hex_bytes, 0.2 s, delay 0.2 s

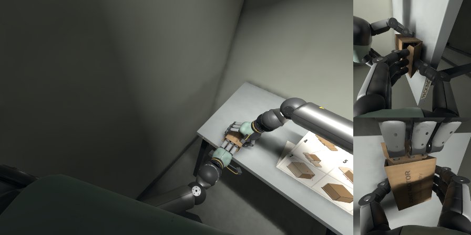R 312 651 387, -23 95 21, -72 -32 62, 85, tips 0 -54 144, 23 49 147, 0 49 146, -23 49 146. L 264 652 331, 62 37 69, -24 93 -28, 10, tips 0 14 143, 23 -14 146, 0 -14 146, -23 -14 146. Base. Camera 687, 0 78 63, 100 0 0

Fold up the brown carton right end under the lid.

80080080080080080070C8008008008008008008008008008008008007FE7C27D49258027FEF018008008008008117F9800800800800800800800800800
